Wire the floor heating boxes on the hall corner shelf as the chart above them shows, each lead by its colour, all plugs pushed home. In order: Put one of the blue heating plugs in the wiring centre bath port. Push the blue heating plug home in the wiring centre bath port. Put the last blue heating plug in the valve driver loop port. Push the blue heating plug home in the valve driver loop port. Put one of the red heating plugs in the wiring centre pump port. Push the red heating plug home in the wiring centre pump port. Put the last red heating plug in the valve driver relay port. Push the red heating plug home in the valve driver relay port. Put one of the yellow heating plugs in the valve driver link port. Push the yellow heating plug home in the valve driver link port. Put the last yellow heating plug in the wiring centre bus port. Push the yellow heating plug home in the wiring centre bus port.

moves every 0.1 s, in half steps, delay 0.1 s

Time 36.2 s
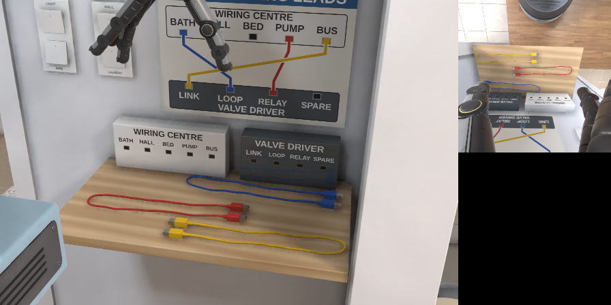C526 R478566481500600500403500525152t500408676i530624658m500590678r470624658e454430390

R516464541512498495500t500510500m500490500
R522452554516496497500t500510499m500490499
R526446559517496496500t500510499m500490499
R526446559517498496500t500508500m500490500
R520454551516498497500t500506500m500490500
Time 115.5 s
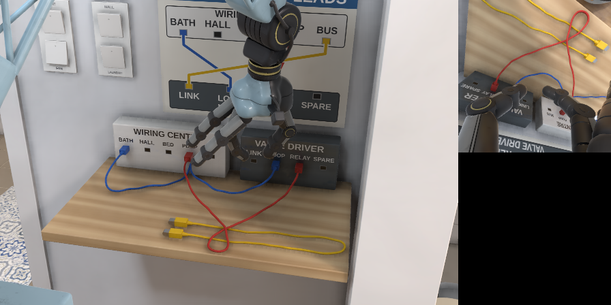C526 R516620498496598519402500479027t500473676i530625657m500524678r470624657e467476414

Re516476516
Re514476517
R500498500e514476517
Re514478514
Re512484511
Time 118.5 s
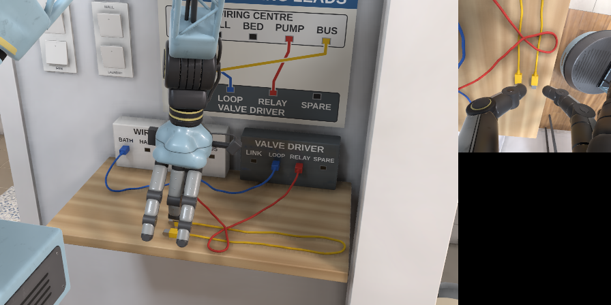C526 R479638473491600501489500401027t500473676i530625657m500524678r470624657e495471411

R495520497500484500500e523524499
hold
hold
hold
R499516498500502500500e514516501
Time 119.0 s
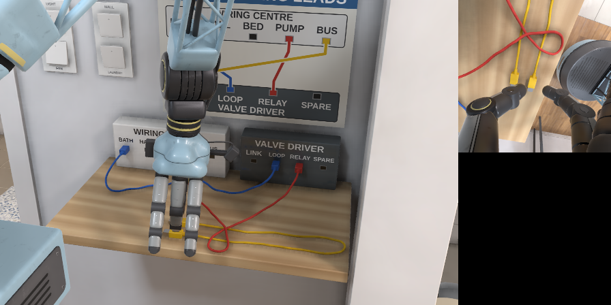C526 R478642473490600500500500400027t500473676i530625657m500524678r470624657e501476411

R499530498501504502500e527530504
R500534497e525532505
R502526499500502500500e518526506
R499520498e515522503
R500514500e514518501
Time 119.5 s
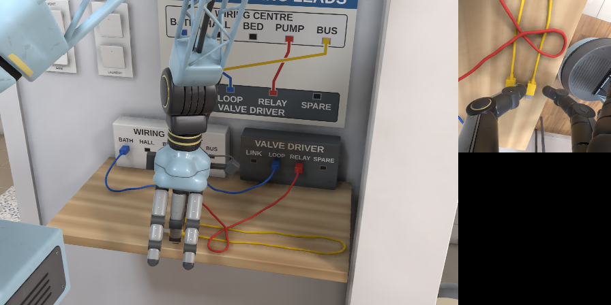C526 R478649472490599500498500400027t500473676i530625657m500524678r470624657e506483412

R500508500e508510501
Re501506502
Rm500500501
hold
Rt500503499i500497502m500495499r500498502
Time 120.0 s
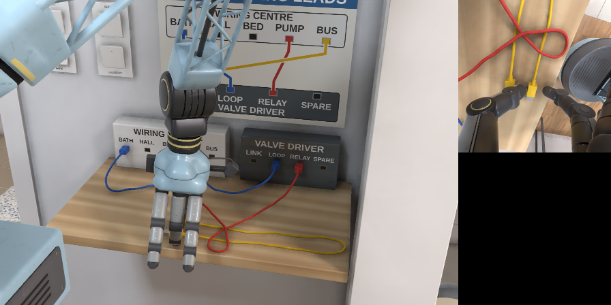C526 R478650473490600501498500400027t500474675i530625657m500524678r470624657e507485412

Rt500506499i500493506m500492498r500495505
Rt500505499i500493506r500493506
Rt500505499i500492506r500492506
R500504497t500504499i500492506m500497499r500492506
Rt500504500i500492506r500492506
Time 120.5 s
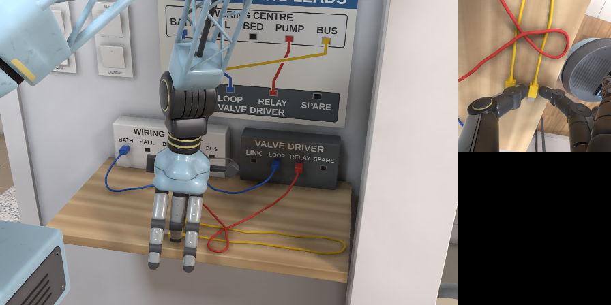C526 R478650473490600501498501400016t500477675i530615664m500516676r470616664e507485412

Ri500492505r500492505
Rt500503500i500492505m500499500r500492505
Rm500498500r500492505
Rt500504499i500494503r500492504
Rr500494503
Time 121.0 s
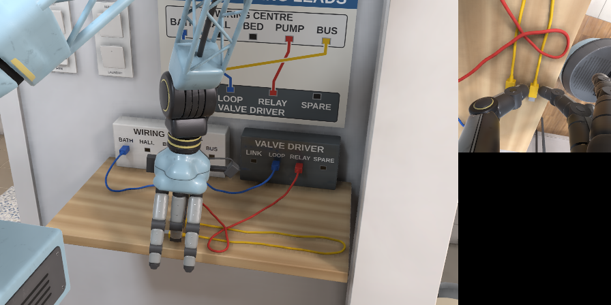C526 R478650473490600501498501400014t500478675i530605671m500516676r470605671e507485412

Ri500496502
Rm500497499
R500502497
hold
hold
R499494498t500505499m500496499
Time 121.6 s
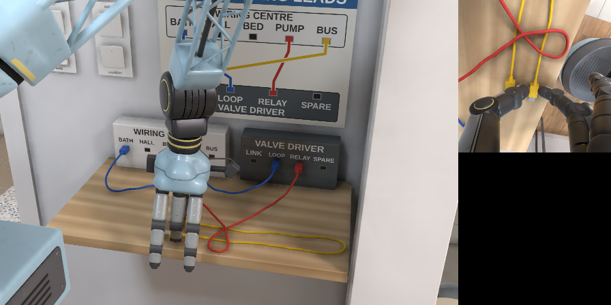C526 R478650473490600501498501400013t500479675i530600674m500516676r470600673e507485412

R499488498t500508498i500499500m500491497r500499501
R499480496i500497501m500490497r500497502
R499474490500502500500t500507498i500496502m500489496r500496502
R499470474500512500500t500507498m500488496r500496502
R499468459498524501500t500508498
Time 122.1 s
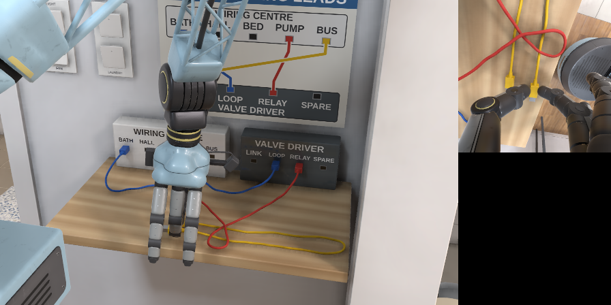C526 R478645471490600501496500400011t500481675i530597675m500515676r470597675e507482409

R500472448498532501500t500508497i500498501r500498501
R503476445500534500500
R505472454500536500500
R511464467498538501500
R517456483498536501500
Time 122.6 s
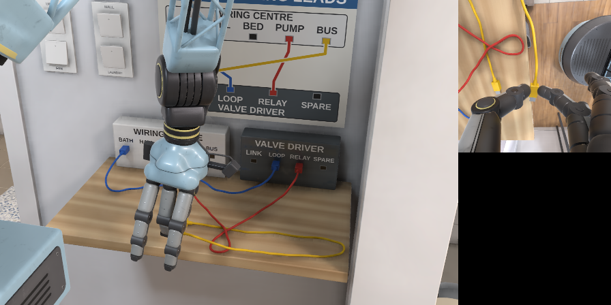C526 R479637458491599504465500406011t500481675i530595676m500515677r470595676e500469401

R520452496500534500500
R518456503500532500500
R514464504498526501500
R510480502498514501500
hold
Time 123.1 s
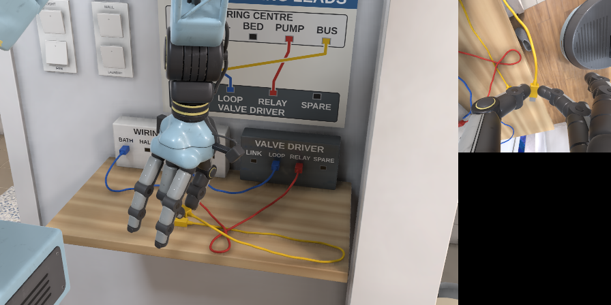C526 R483626458492599506440500420011t500481675i530595676m500515677r470595676e496460392

hold
hold
R510498518500510500500
R522498539500520500500
R535500560500530500500
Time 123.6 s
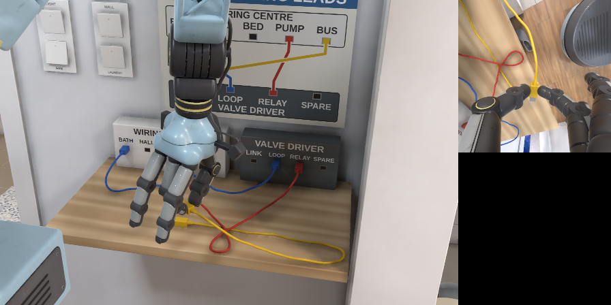C526 R485626460492599506436500423011t500481675i530595676m500515677r470595676e496460392

R542500572502538499500
R548500582502544499500
R551500588500548500500
R553500588502550499500
R552498590502548499500
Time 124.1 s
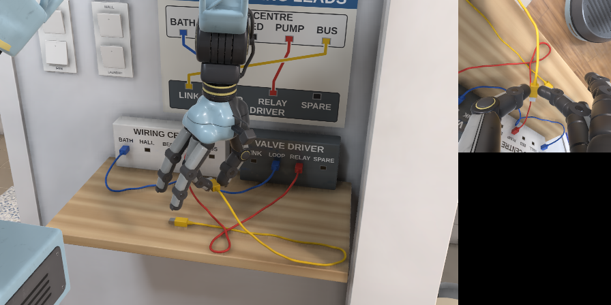C526 R497626481495599508412499453011t500481675i530595676m500515677r470595676e496466402

R550496591502548499500
R552500590500548497500
R549508587500544497500
R541518580502536499500
R533532567502524499500
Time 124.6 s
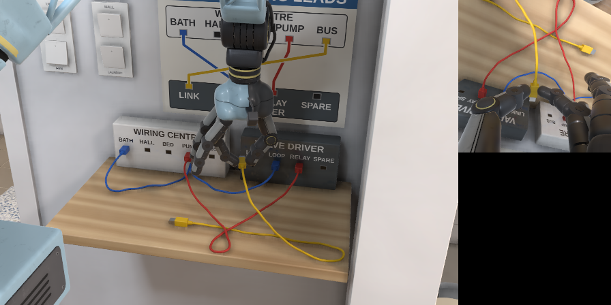C526 R510627505499600509400500494011t500481675i530595676m500515677r470595676e494475417

R524542550502514499500
R514544538
R509540526
R503524516
R500508506
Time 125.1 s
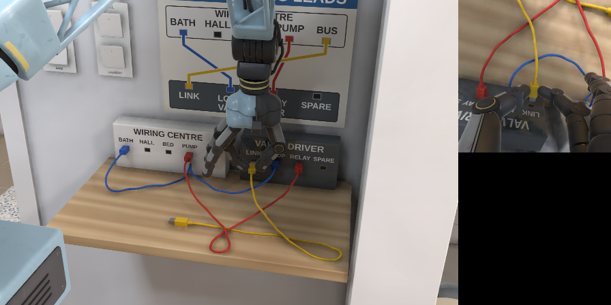C526 R515638516500600509400500504011t500481675i530595676m500515677r470595676e495488428

hold
R500498497502500499500
hold
hold
R500500500
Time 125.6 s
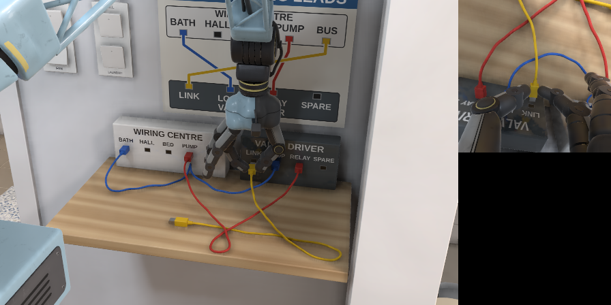C526 R515638517501599510400500504011t500481675i530595676m500515677r470595676e495488428

Ri500507497m500487495r500507497
hold
Ri500507497r500507497
Ri500507496r500507496
Ri500506496r500506496
Ri500506496r500506496
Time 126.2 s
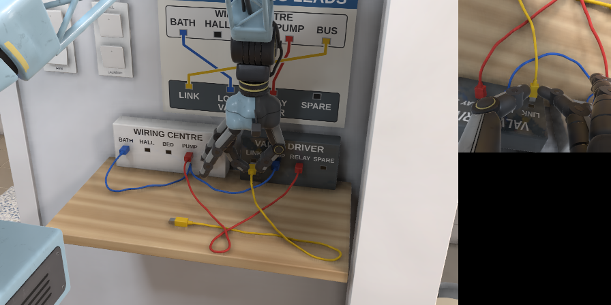C526 R515638517501599510400500504011t500481675i530603673m500515677r470603673e495489428

Ri500506496r500506496
Ri500506496r500506496
hold
hold
R502502509500500503500
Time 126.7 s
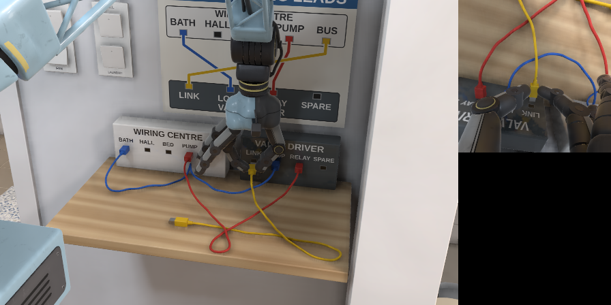C526 R515638517501599510400500504011t500481675i530612667m500515677r470612667e495489428

R503504519500502506500
R504504520
R504502517
R503500513
R503500510
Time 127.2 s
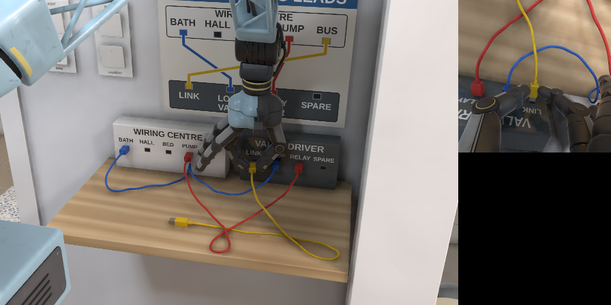C526 R516638521498599510400498504011t500481675i530613666m500515677r470613666e497492429

R503498510
R503498513
hold
hold
R501500504
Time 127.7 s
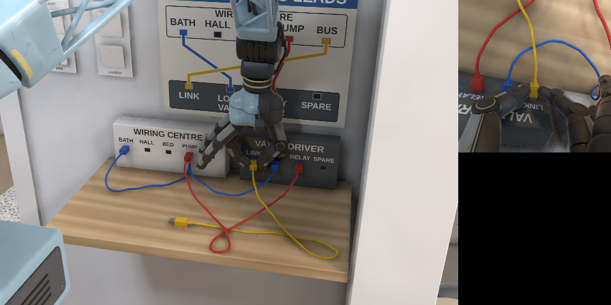C526 R516638523498600510400498504010t500481675i530613666m500515677r470613666e497494430

hold
Rt500505498i500505497m500490496r500505497
R501500502t500502499i500502499m500497499r500502499
R499500498t500499500i500498501m500501500r500498501
R495500491512502498500i500497502r500497502
R491500484520506496500t500499500i500498501r500498501
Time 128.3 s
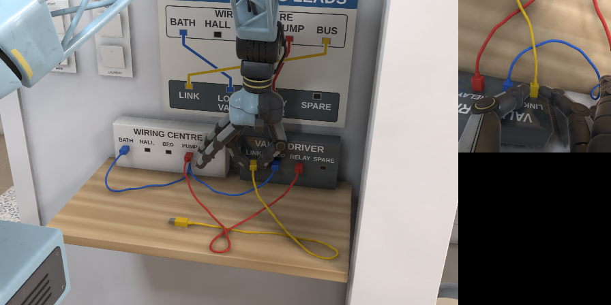C526 R516638523499599511400498505013t500480675i530613666m500517677r470613666e497493430

R490498479527508495500t500499500m500501500
R489502481526506497500t500498500m500502500
R490504479516504497500
R495506481
R497506490
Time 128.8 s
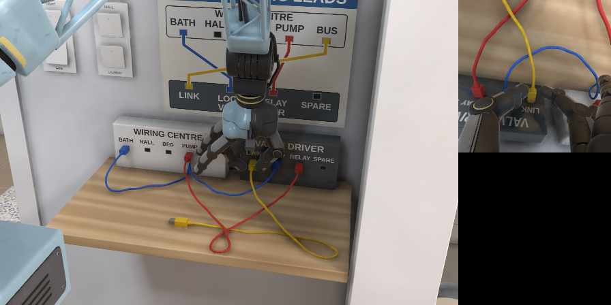C526 R514639518503596529400500510017t500478675i530612667m500518677r470612666e496485425

Ri500505496m500502500r500505496
Rt500499501i500509494m500503501r500508494
Ri500510493r500509493
Rt500500501i500508493m500500501r500508493
Rt500505500m500496500
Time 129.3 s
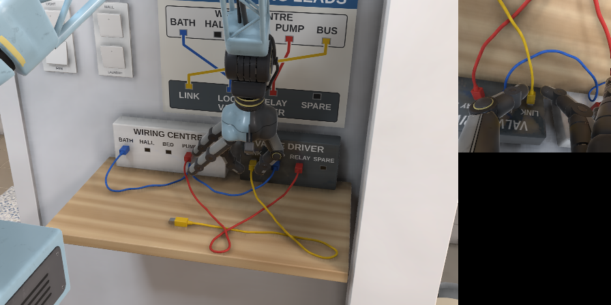C526 R514639517503596529400500510021t500477676i530622659m500521678r470620660e496484424

Ri500502498
Rt500506500m500495500
Rt500505500m500496500r500501500
Rt500505500m500496500
Rt500506500m500495500
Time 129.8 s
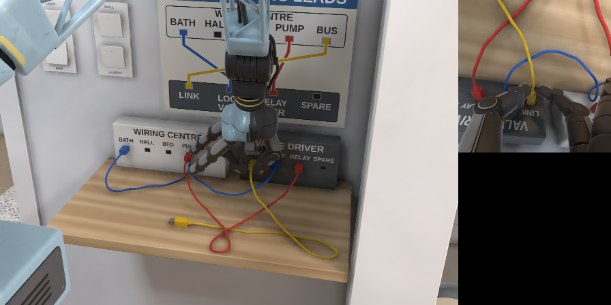C526 R514639517503596529400500510009t500483676i530621660m500515678r470626656e496484424

Rt500506500
Rt500503499m500495500
Rt500500499m500495500
R498500501t500505498m500496498
Rt500509497i500500499m500491496r500497503
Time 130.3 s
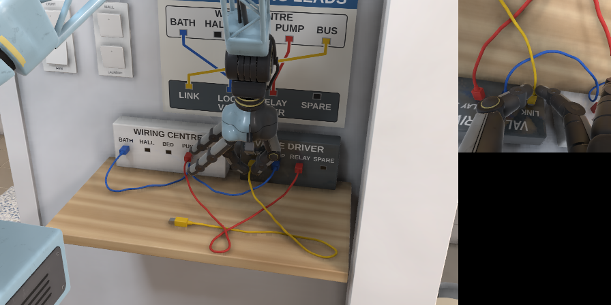C526 R514639517503596529400500510002t500485676i530621660m500510679r470625657e496484424

Ri500497502r500494505
R500500503t500507498m500493497r500494505
R501500504
R501500510i500503497r500495504
R502500514
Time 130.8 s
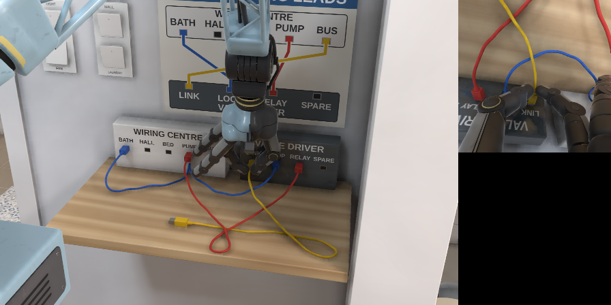C526 R514639517503596529400500510001t500487676i530613667m500511678r470619662e496484424

R503498519r500496503
R502498521
R501500520t500507497i500505496m500491496r500498501
Rt500508497i500504497m500489496r500497502
R498500507i500503498m500488495r500495503
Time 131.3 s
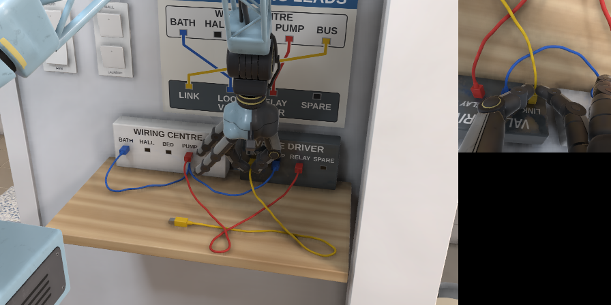C526 R515639519503596528401500510000t500488676i530612667m500511678r470613666e496486425

R497500500t500509496i500502499m500487495r500494504
R497500497t500508497m500489496r500494504
R496502495t500506498i500501499m500492497r500497502
Ri500502498r500501499
Rr500504497
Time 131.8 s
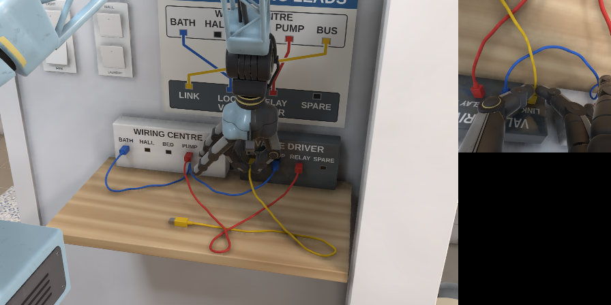C526 R514639519503596529400500510001t500487676i530614666m500511678r470606671e496485425

Ri500499500
Ri500497502r500503498
Rm500493497r500502499
R499498498t500501498i500502499m500497498r500505497
R497492497t500493499i500508494m500506499r500510493
R498484494t500487500i500511491m500512500r500512491
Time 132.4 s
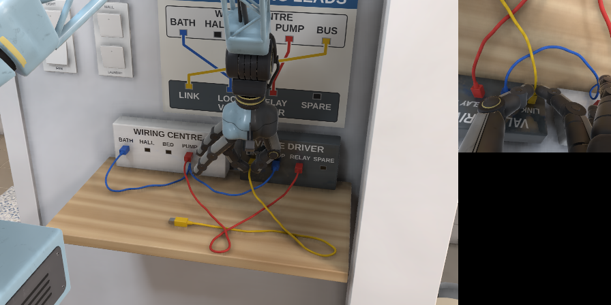C526 R514639519503596529400500510002t500487676i530614666m500511678r470614666e496485425

R499474490t500487500i500509492m500513501r500509492
R497462484t500491500
R493454477500494500500t500496500r500503497
R478458464497478500500m500501500
R464468457493460501500
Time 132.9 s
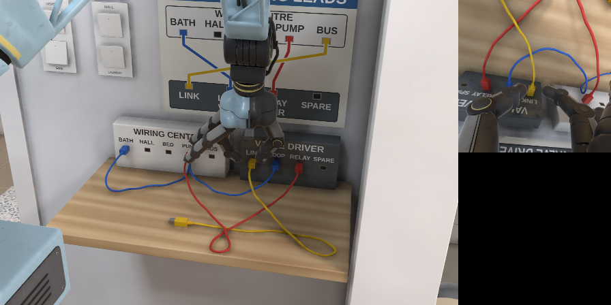C526 R513630514502596529400501506027t500474676i530624657m500524678r470621661e495478419

R454484452490448501500
R450496453489440499500r500504496
R449502454490438498500
R447502456490438498500e520502478
R447502453492440496500r500503497
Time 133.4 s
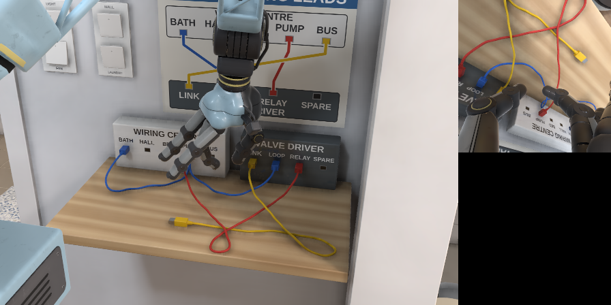C526 R500627501492598519410501457027t500474676i530624657m500524678r470622659e502476408

R446502454491440495500
R446502454492438494500r500503497
R447504456492438494500
R454514458495442494500
R460526465496444495500
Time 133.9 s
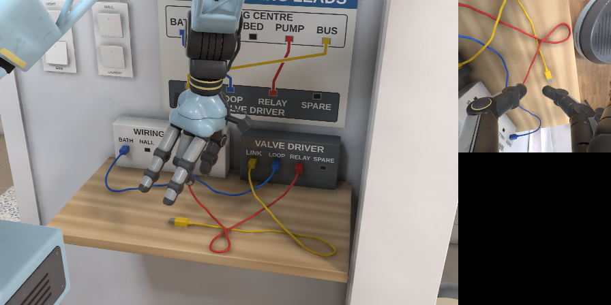C526 R486628489490599507448501415027t500474676i530624657m500524678r470621660e503474405

R472544474497446497500r500503497
R480556483497450497500
R488558489497460500500
R492548494500468500500r500503497
R496526495500482500500
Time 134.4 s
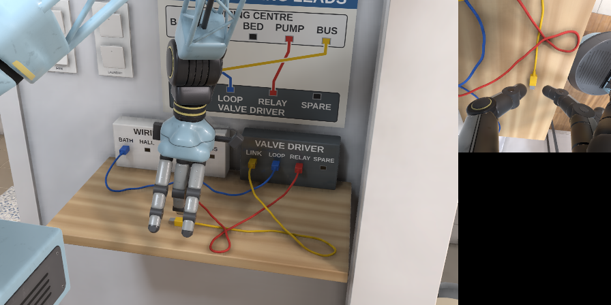C526 R480640483490600501490500400027t500474676i530624657m500524678r470620661e508482409

Rr500503497
Rr500503497
Rr500503497
R501502502r500507494
R501514502500498500500
R503528503r500508493
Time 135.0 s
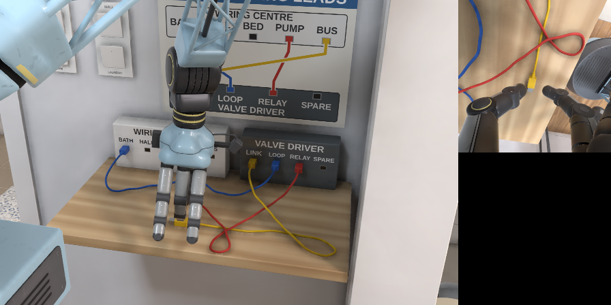C526 R480642483490600500496500400027t500474676i530624657m500524678r470618663e509485411

R503532503500498500500r500503497
R501526502
R499518498
R499514498
hold
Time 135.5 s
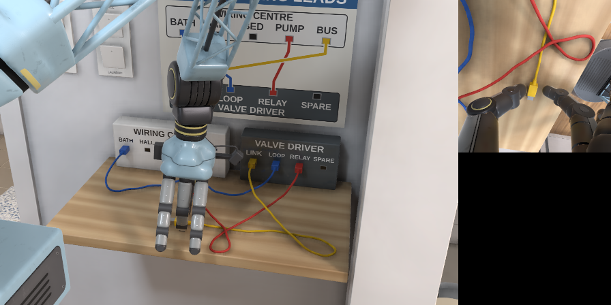C526 R480649483490600500497500400027t500474676i530624657m500524678r470625657e510490414

hold
Rt500502500m500498500
Rt500505500m500495500
hold
Rt500505500m500495500
Rt500505500m500495500
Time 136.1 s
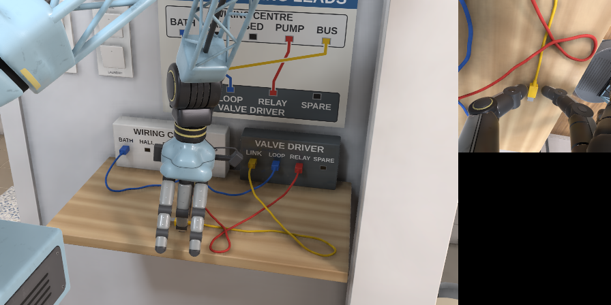C526 R480650483490600501497500400021t500476676i530624657m500521678r470625657e510490414

R500504497t500505500m500495500
Rt500505500m500495500
Rt500503500m500499500
Rt500503498i500499502m500496498r500498502
Rt500505498i500495504m500492497r500493506
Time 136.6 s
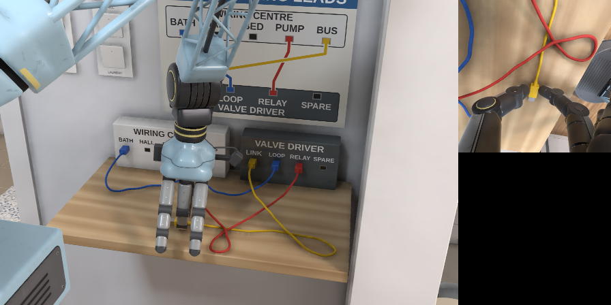C526 R480650483490600501497501400014t500479677i530624657m500517678r470625657e510490414

Ri500493506r500493506
Rt500507498i500492506m500491497r500492506
R500496497t500510497i500492506m500487495r500492506
R500490497t500511496i500492506r500492506
R498482494i500492505m500486494r500492505
